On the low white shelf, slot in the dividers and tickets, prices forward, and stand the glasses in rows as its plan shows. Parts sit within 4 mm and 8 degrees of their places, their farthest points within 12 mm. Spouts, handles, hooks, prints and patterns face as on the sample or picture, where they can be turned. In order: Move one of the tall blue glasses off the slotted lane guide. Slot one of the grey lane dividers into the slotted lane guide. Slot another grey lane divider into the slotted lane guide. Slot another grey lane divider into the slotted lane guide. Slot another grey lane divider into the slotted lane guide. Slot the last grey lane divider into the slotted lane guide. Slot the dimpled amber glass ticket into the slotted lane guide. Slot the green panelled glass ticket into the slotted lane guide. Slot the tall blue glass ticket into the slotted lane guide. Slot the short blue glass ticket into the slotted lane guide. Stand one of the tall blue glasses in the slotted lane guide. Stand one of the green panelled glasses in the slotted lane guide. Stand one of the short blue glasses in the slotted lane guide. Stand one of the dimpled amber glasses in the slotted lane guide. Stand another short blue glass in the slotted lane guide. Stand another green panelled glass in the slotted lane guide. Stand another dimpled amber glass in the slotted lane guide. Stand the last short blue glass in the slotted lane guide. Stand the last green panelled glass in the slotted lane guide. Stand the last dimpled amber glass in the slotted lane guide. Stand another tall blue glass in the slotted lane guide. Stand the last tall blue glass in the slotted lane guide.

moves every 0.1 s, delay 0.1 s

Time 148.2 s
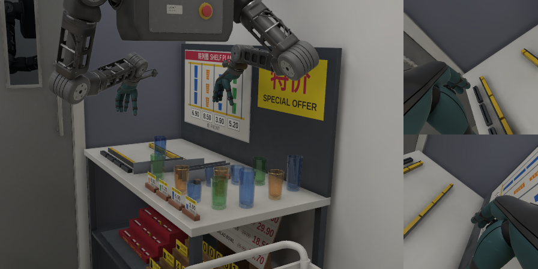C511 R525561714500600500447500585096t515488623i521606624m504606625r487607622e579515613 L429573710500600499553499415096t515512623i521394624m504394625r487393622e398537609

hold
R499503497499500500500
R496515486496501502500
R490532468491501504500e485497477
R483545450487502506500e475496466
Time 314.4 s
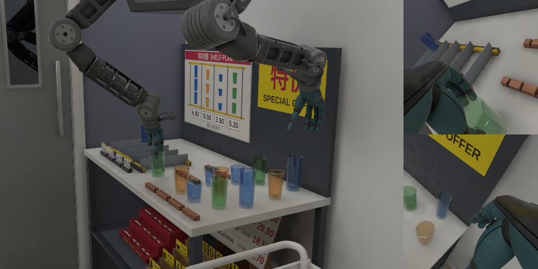C511 R577563580476597503566514574096t515488623i521606624m504606625r487607622e507492503 L462604659501600499499499400047t516486624i524424625m506424625r490460560e394497614

L500495500r500499498
hold
hold
L502492508r500499498
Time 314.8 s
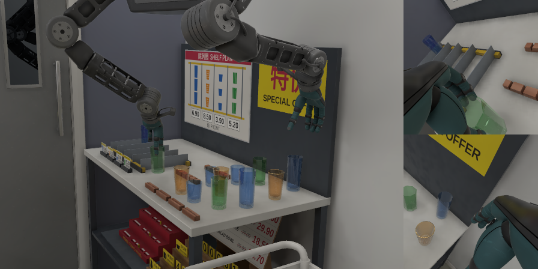C511 R577563580476597503566514574096t515488623i521606624m504606625r487607622e507492503 L462601659501600499499499400047t516486624i524424625m506424625r490459558e392496614

L503484517501499500500
L506481534501497501500
L508483546500496501500i499508499r499499499e502509522
L512486557500496500500e506515529
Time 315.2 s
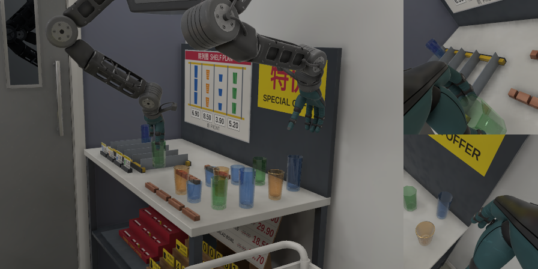C511 R577563580476597503566514574096t515488623i521606624m504606625r487607622e507492503 L463596665500600500501500400047t516486624i524424625m506424625r490458556e391496616

L511489559500496501500e510517531
L511492559500495501500e514519530
L511494559500495501500e517518531
L511501558500495500500e520519531
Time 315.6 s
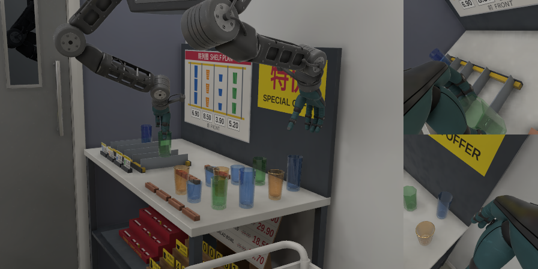C511 R577563580476597503566514574096t515488623i521606624m504606625r487607622e507492503 L468592688499600500506500400047t516486624i524424625m506424625r489457555e395503628

L510507555500496500500
L509518544500497500500
L506525531501498501500
L504530516
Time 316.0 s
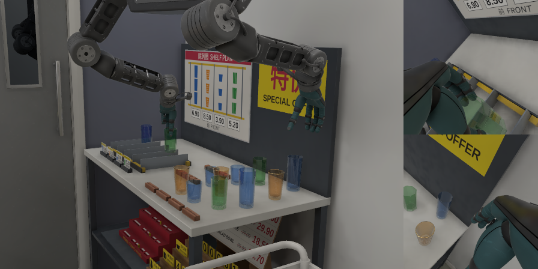C511 R577563580476597503566514574096t515488623i521606624m504606625r487607622e507492503 L471594710499600499512499401047t516486624i524424625m506424625r489457555e403510640

L501528507500499500500
L500518502
L500507500
hold
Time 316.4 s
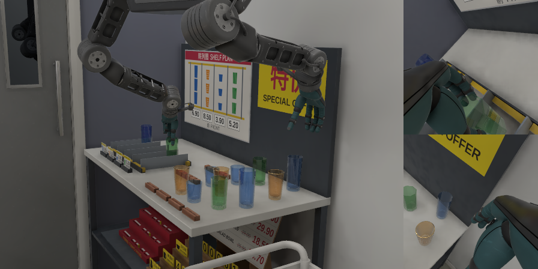C511 R577563580476597503566514574096t515488623i521606624m504606625r487607622e507492503 L472605714498600499514500401047t516486624i524424625m506424625r489457555e410514642

hold
L500500500501499500500
L500501500500497500500
L500501500500496500500
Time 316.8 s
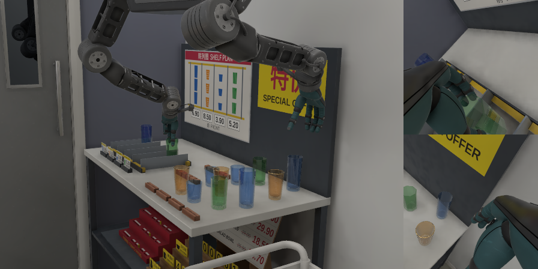C511 R577563580476597503566514574096t515488623i521606624m504606625r487607622e507492503 L472605714499600500514500401047t516486624i524424625m506424625r489457555e411514642

L500501500500496500500
L499501500500496500500
L499502500500496500500
L500501500500496500500
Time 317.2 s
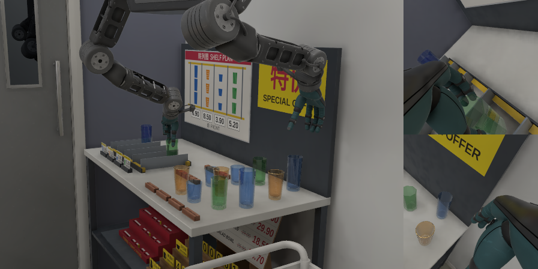C511 R577563580476597503566514574096t515488623i521606624m504606625r487607622e507492503 L472606714499600500519500402047t516486624i524424625m506424625r489457555e413515641

L500502500500497501500
L500504500
L499506500500499500500t500486498i499506499m500508497
L500505499t500495500i500502500m500503500
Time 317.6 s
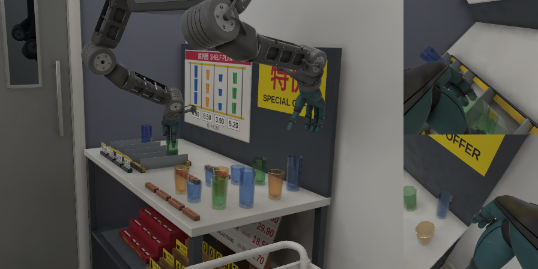C511 R577563580476597503566514574096t515488623i521606624m504606625r487607622e507492503 L472607714498600500524500403047t516486624i524424625m506424625r489457555e415516640

L500502500t500501500i500499500m500499500
Lt500503500i500497500m500497500
Lt500505500i500495500m500495500
Lt500505500i500494500m500492500r500502505
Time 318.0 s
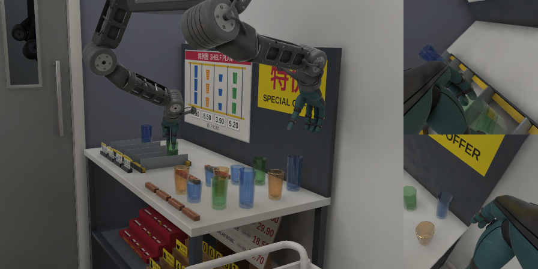C511 R577563580476597503566514574096t515488623i521606624m504606625r487607622e507492503 L472608714498600500524500403051t515488624i524422626m506423626r489457555e415517640

Lt500501500m500495500r500501505
Lr501501505
Lr501501506
hold
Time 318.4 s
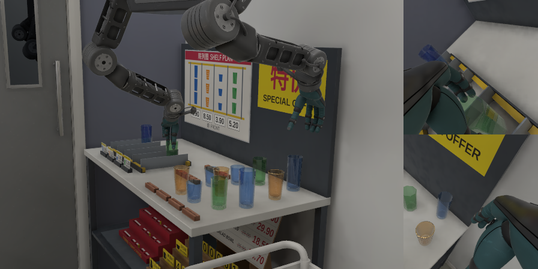C511 R577563580476597503566514574096t515488623i521606624m504606625r487607622e507492503 L472608714498600500524500403060t515491624i524416626m507416625r490459560e415517640

Lr500501504
hold
hold
L500489499e493496502
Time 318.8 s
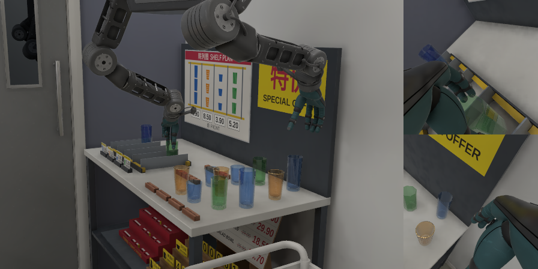C511 R577563580476597503566514574096t515488623i521606624m504606625r487607622e507492503 L472608714498600500524500403059t515490624i524416626m507416625r490460566e415517640

L502478496t500504500i499496500m500496500
L506474488500501500500
L513479477500502500500
L521486463500504500500
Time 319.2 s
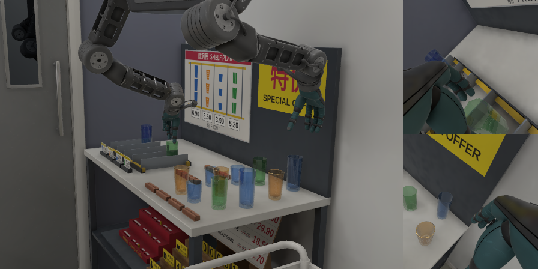C511 R577563580476597503566514574096t515488623i521606624m504606625r487607622e507492503 L474600711499600500523500403066t515493624i523413626m507413625r490460566e412515639

L527492454500505500500e502501480
L530498448500505500500e505502478
L530501448500505500500e509503478
L530503447500505499500e511503477
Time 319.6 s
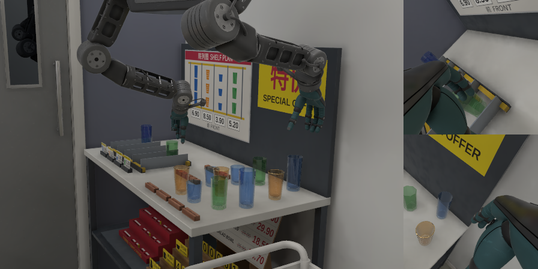C511 R577563580476597503566514574096t515488623i521606624m504606625r487607622e507492503 L484597693499600500517500401067t515494624i523413626m507412625r490460566e412515631

L530503447500505499500e512503478
L530503448500505499500e514503479
L530504448499505500500e513503488
L530506448499505500500e513505498
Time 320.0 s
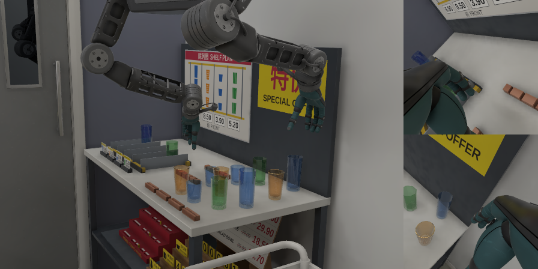C511 R577563580476597503566514574096t515488623i521606624m504606625r487607622e507492503 L496599672500600500510500401067t515494624i523413626m507412625r490460566e417516622

L530507449500505499500e514507506
L530510449500505499500e518508509
L527513452500505499500e521508506
L520516465e521507501
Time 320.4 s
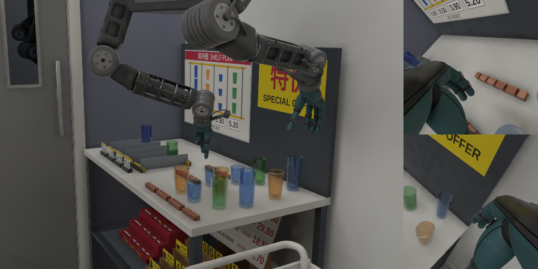C511 R577563580476597503566514574096t515488623i521606624m504606625r487607622e507492503 L508602651500600500503500400067t515494624i523413626m507412625r490460566e423519623

L512516478499502500500
L505511490
hold
hold
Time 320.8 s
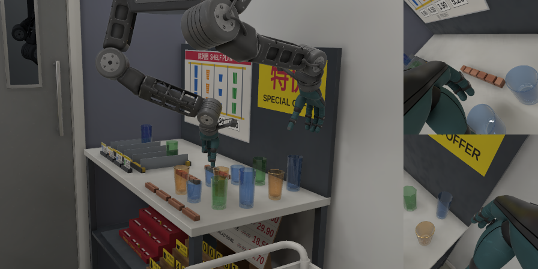C511 R577563580476597503566514574096t515488623i521606624m504606625r487607622e507492503 L513607643500600500501500400067t515494624i523413626m507412625r490460566e430521623

hold
hold
L500508500
L500516500
